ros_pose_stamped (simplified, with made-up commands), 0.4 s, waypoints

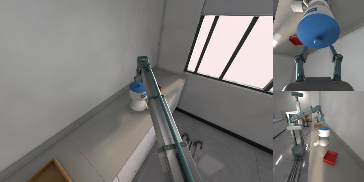R 663 667 352, 27 28 -92, -74 68 -1, 63. Base. Camera 24 222 833, 63 47 -61, 60 -80 0
pose: {position: {x: 0.6635, y: 0.6666, z: 0.3516}, orientation: {x: -0.395, y: 0.897, z: 0.077, w: 0.184}}
gripper: {position: 0.0628}
base: {forward: 0.0000, left: 0.0000, turn_left: 0.000}

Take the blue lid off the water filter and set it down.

pose: {position: {x: 0.6812, y: 0.6851, z: 0.2923}, orientation: {x: -0.395, y: 0.897, z: 0.077, w: 0.184}}
